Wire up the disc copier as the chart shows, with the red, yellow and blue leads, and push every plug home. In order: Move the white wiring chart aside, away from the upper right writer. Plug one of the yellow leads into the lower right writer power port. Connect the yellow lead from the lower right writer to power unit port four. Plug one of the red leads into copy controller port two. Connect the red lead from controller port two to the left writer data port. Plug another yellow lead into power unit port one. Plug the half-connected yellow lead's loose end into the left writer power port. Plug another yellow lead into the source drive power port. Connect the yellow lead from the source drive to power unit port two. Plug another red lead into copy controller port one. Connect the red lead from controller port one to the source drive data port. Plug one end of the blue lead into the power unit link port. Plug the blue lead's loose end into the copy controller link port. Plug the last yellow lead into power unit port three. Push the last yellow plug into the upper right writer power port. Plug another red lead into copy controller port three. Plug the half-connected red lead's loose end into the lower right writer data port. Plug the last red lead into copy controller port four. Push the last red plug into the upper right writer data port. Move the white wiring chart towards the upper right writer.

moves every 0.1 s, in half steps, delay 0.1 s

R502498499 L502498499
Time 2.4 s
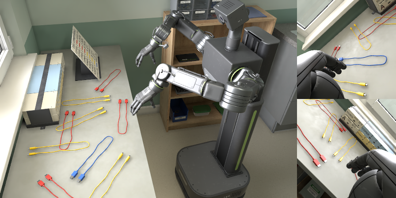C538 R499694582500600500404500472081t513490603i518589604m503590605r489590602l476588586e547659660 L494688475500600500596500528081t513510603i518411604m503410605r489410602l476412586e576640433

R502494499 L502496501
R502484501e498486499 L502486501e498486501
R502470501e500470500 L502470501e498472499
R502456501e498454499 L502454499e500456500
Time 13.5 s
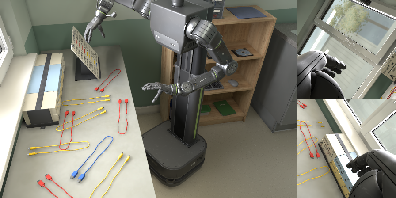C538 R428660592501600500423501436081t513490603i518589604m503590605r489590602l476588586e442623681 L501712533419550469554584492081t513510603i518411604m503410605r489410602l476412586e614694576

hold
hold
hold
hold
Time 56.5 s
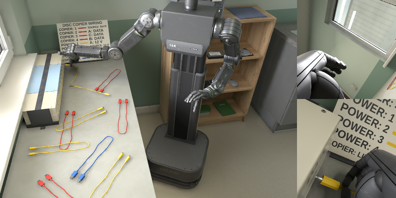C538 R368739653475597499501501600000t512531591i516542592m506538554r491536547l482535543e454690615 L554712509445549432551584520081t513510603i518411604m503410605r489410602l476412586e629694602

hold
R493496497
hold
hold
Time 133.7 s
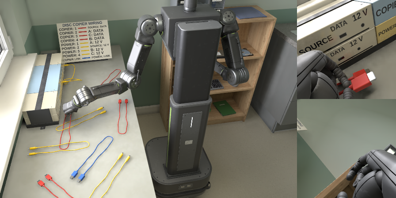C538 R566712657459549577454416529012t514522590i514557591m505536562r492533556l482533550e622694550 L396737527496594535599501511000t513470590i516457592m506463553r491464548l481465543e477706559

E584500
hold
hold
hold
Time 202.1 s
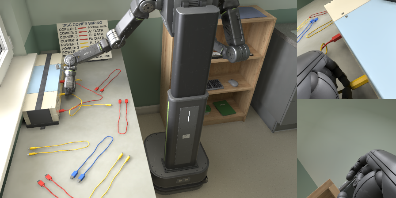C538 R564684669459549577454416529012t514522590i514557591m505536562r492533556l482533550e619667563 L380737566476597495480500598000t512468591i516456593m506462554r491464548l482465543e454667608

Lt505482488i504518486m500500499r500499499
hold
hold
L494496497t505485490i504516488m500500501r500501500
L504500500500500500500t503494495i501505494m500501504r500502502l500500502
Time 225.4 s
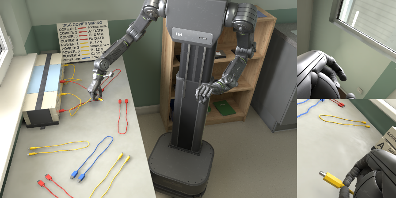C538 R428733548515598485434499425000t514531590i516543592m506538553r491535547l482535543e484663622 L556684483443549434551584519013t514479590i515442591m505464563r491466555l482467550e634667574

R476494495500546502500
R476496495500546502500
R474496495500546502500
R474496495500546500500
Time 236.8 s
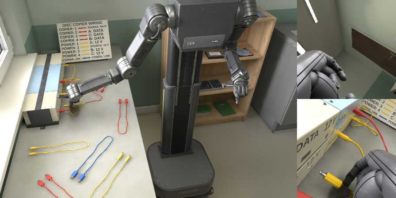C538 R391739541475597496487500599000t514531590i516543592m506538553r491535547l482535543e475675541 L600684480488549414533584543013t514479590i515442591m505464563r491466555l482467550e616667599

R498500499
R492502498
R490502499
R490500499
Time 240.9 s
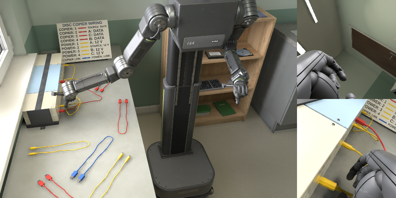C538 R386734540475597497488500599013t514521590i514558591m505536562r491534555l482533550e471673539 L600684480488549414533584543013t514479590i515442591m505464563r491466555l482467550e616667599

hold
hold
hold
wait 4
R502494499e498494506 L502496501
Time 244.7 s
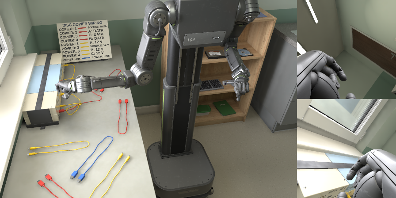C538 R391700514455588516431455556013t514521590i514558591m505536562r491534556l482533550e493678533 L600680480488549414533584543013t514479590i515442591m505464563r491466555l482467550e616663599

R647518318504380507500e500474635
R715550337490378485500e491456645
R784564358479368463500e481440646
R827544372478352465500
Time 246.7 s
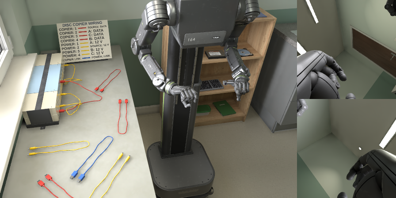C538 R548680471542549424546416471013t514521590i514558591m505536563r491534556l482533550e491662577 L600680480488549414533584543013t514479590i515442591m505464563r491466555l482467550e616663599

R501500498
B500500499
B502501492
B506503480
B510504467
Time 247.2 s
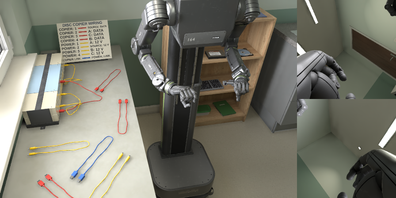C538 R547680471541549423545416470013t514521590i514558591m505536563r491534556l482533550e492662577 L599680479487549414534584543013t514479590i515442591m505464563r491466555l482467550e616663598

B513505456
B515506447
B518508438
B520508431
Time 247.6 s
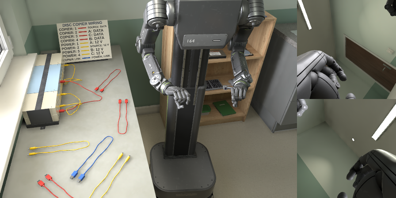C538 R538680468529549418541416464013t514521590i514558591m505536563r491534556l482533550e497662580 L591680469475549417539584538013t514479590i515442591m505464563r491466555l482467550e624663586

B521508427
L500500498 B521508425
B522509425
B521509426
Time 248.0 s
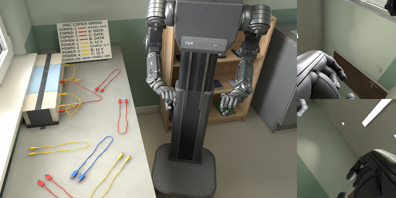C538 R523680466510549414532416456013t514521590i514558591m505536563r491534556l482533550e509662585 L575680455457549425547584528013t514479590i515442591m505464563r491466555l482467550e633663563

B520508431
B518507437
B516506445
B513505455
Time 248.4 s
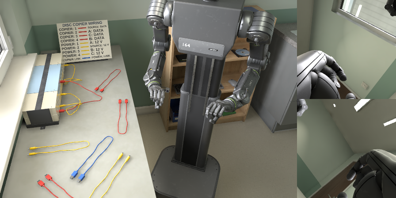C538 R510680467492549413522416450013t514521590i514558591m505536563r491534556l482533550e520662587 L558680446442549435551584518013t514479590i515442591m505464563r491466555l482467550e637662539

B509504466
B506503478
B503502490
B501502493
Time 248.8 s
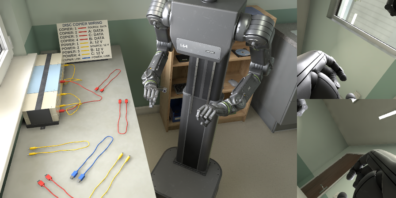C538 R504680468485549414518416448013t514521590i514558591m505536563r491534556l482533550e526662587 L550680443436549441553584513013t514479590i515442591m505464563r491466555l482467550e637662526

B502504485
B504507473
B505510461
B507513450
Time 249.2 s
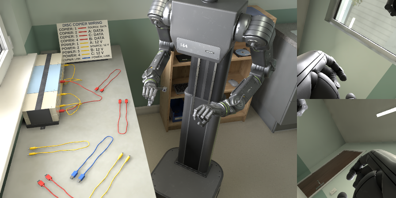C538 R502680471479549415514416448013t514521590i514558591m505536563r491534556l482533550e530662587 L546680443433549444554584510013t514479590i515442591m505464563r491466555l482467550e638662521

B509516441
B510517434
B510518429
B511519425
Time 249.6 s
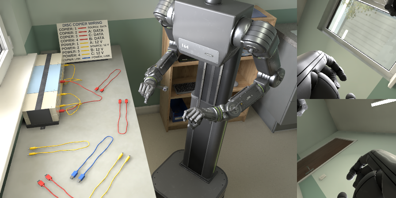C538 R496680477464549421505416446013t514521590i514558591m505536563r491534556l482533550e544662586 L535680441424549458554584500013t514479590i515442591m505464563r491466555l482467550e639662502

B511520424
B511520424
B511519427
B510518432
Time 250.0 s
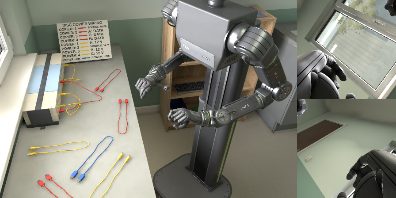C538 R491680486447549431492416446013t514521590i514558591m505536563r491534556l482533550e562662581 L520680442416549477553584487013t514479590i515442591m505464563r491466555l482467550e636662478

B509516438
B508514446
B506511456
B505509467
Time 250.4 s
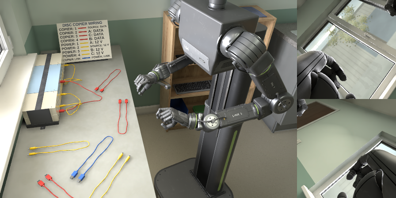C538 R488680493435549442482416448013t514521590i514558591m505536563r491534556l482533550e576662574 L509680445413549492550584478013t514479590i515442591m505464563r491466555l482467550e629662459

B503506479
B501503490
B500502493
B499504485
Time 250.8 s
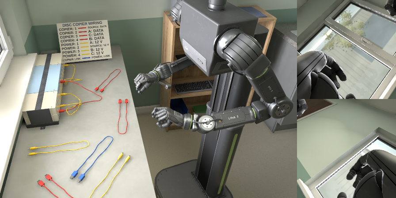C538 R487680496432549446479416450013t514521590i514558591m505536563r491534556l482533550e581662570 L505680446413549497548584475013t514479590i515442591m505464563r491466555l482467550e625662452

B498508472
B497512460
B496516449
B496518440
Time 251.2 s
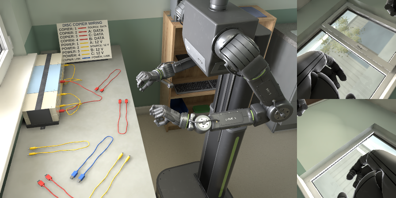C538 R489680502427549452475416452013t514521590i514558591m505536563r491534556l482533550e589662567 L502680451413549505546584470013t514479590i515442591m505464563r491466555l482467550e623662445

B496520433
B496522428
B496523425
B495523424
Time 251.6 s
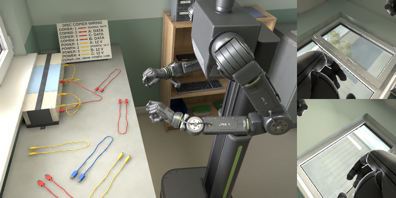C538 R496680511419549468465416458013t514521590i514558591m505536563r491534556l482533550e606662555 L498680458416549523539584462013t514479590i515442591m505464563r491466555l482467550e616662429

B495523426
B496522429
B496520434
B496517442
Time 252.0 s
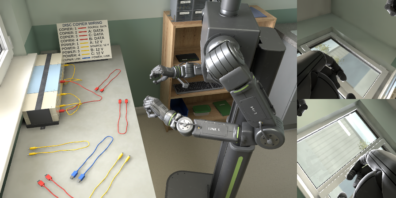C538 R505680519414549487457416467013t514521590i514558591m505536563r491534556l482533550e622662538 L496680467423549541529584454013t514479590i515442591m505464563r491466555l482467550e603662413

B497515451
B498512462
B498508473
B499504486
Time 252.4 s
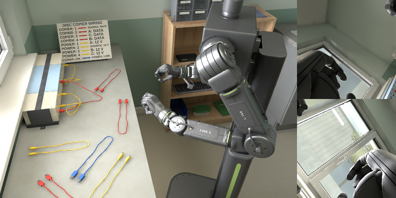C538 R511680523413549499453416473013t514521590i514558591m505536563r491534556l482533550e631662524 L495680473430549551523584451013t514479590i515442591m505464563r491466555l482467550e593662404

hold
hold
hold
hold
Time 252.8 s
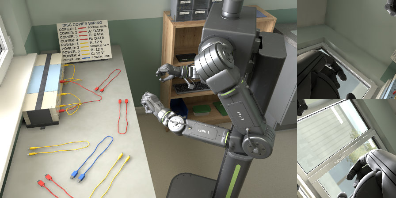C538 R512680524413549501452416474013t514521590i514558591m505536563r491534556l482533550e632662522 L495680474431549552522584450013t514479590i515442591m505464563r491466555l482467550e591662402

hold
E502500
E514500
E536500
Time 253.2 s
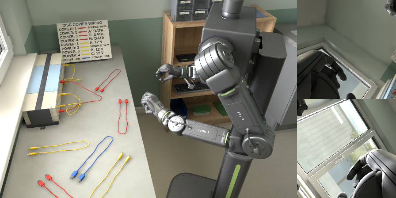C538 R512680524413549501452416474013t514521590i514558591m505536563r491534556l482533550e632662522 L495680474430549552522584450013t514479590i515442591m505464563r491466555l482467550e591662402

E565500
E594500
E621500
E642500
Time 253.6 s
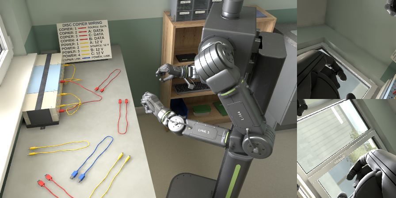C538 R512680524413549501452416474013t514521590i514558591m505536563r491534556l482533550e632662522 L495680474430549552522584450013t514479590i515442591m505464563r491466555l482467550e591662402

E656500
E661500
E659500
E650500
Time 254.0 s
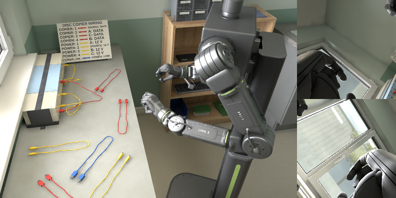C538 R512680524413549501452416474013t514521590i514558591m505536563r491534556l482533550e632662522 L495680474431549552522584450013t514479590i515442591m505464563r491466555l482467550e591662402

E633500
E609500
E580500
E548500
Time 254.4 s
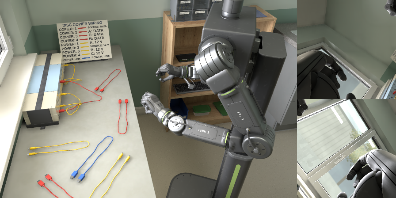C538 R512680524413549501452416474013t514521590i514558591m505536563r491534556l482533550e632662522 L495680474431549552522584450013t514479590i515442591m505464563r491466555l482467550e591662402

hold
hold
hold
hold
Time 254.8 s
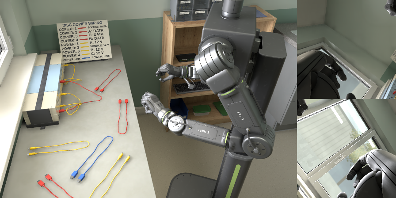C538 R512680524413549501452416474013t514521590i514558591m505536563r491534556l482533550e632662522 L495680474431549552522584450013t514479590i515442591m505464563r491466555l482467550e591662402

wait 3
L491504495500496498500
L466514479497484496500e488508504
L430530454495468493500e477518508
L395552425489452483500e461530512
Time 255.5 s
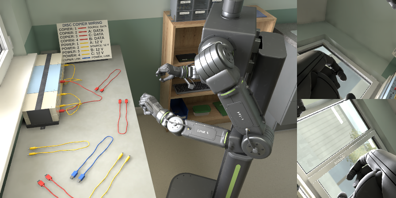C538 R512680524413549501452416474013t514521590i514558591m505536563r491534556l482533550e632662522 L491682472428551548526583451013t514479590i515442591m505464563r491466555l482467550e591663403

L373576396486438472500e448538520
L365602373481430456500e437542526
L376624365479432441500e426544532
L402640376482442424500e417542537
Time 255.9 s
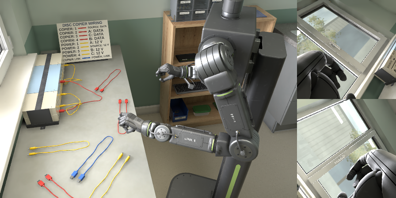C538 R512680524413549501452416474013t514521590i514558591m505536563r491534556l482533550e632662522 L468697451428568515558571460013t514479590i515442591m505464563r491466555l482467550e581669405

L432640403490460412500e411540540
L465626443502482407500e407534543
L488598488514504409500e407528543
L504560526526524421500e411520540
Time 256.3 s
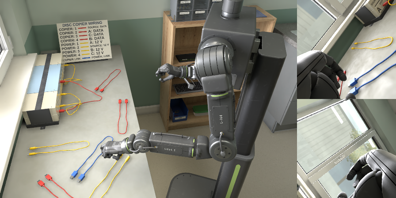C538 R512680524413549501452416474013t514521590i514558591m505536563r491534556l482533550e632662522 L458723434472596500592527474013t514479590i515442591m505464563r491466555l482467550e565676411

L510524549535536438500e420512533
L511496555538540456500e431506525
L509482547536534470500e446504518
L507480533526524484500e463502512
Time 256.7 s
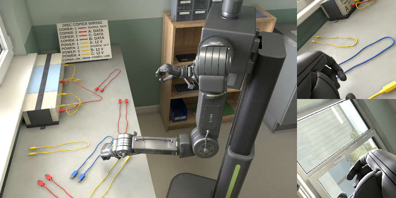C538 R512680524413549501452416474013t514521590i514558591m505536563r491534556l482533550e632662522 L460728443510597522590500456013t514479590i515442591m505464563r491466555l482467550e551679417

L504488516515514494500e481500507
L501494506506506497500e492500501
hold
hold
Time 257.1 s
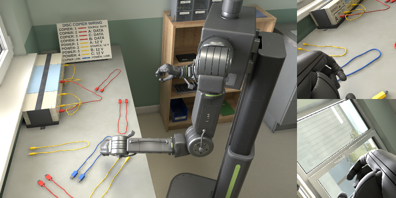C538 R512680524413549501452416474013t514521590i514558591m505536563r491534556l482533550e632662522 L461726447518594530586500448013t514479590i515442591m505464563r491466555l482467550e546679419

hold
L505518505500498500500t500499500i500501500e507498493
L510538513500496500500t500496499i500503499m500500499r500500499e510498484
L517556518498494500500t500498500i500501500r501500500e510496476
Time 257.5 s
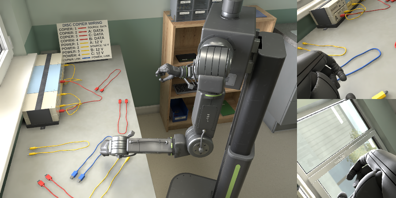C538 R512680524413549501452416474013t514521590i514558591m505536563r491534556l482533550e632662522 L461727447518594530586500449013t514478590i515443591m505464563r491466555l482467550e546679418

L517564518498492500500t500501500m501500500r500500501e508496474
L517562518500492502500m500500501e505496477
L514556514500492502500e499496480
L507544509e493496483
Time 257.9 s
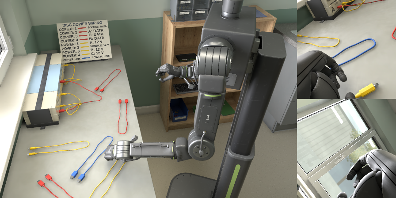C538 R512680524413549501452416474013t514521590i514558591m505536563r491534556l482533550e632662522 L464739451516594530588500453012t514478590i515443591m505464562r492466556l482468550e547679414

L502534502r500500499e490498487
L500524500e491498493
L502516500500500500500t500498500i500502500
L502510500t500495500i500504500
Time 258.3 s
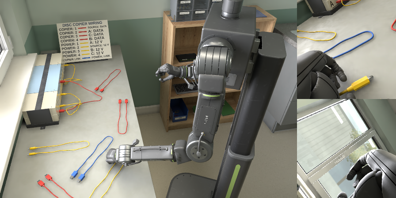C538 R512680524413549501452416474013t514521590i514558591m505536563r491534556l482533550e632662522 L465745451515594530589500454012t514478590i515443591m505464563r492466555l482468550e546678412

Li500504500
Li500505500
Li500505500
L500500500t500498500i500505500
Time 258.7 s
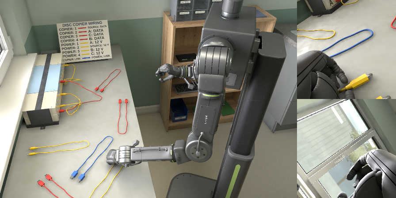C538 R512680524413549501452416474013t514521590i514558591m505536563r491534556l482533550e632662522 L465746451516594530589500454005t514474590i515448592m505464563r492466555l482468550e545678412

Li500505500
Lt500498500i500505500
Lt500497500i500505500
Lt500496500i500505499
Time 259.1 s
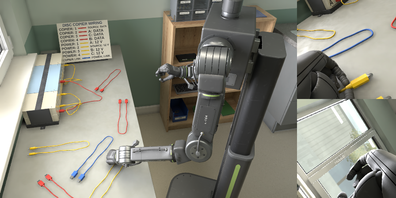C538 R512680524413549501452416474013t514521590i514558591m505536563r491534556l482533550e632662522 L465746451515594530589500454000t514472590i515454592m505464562r492466555l482468550e545678412

Lt500496500i500502499
Lt501494497i501507496m500500499
Lt502488493i503513492m500500497r500500498l500500498
L502494502t503483489i504517487
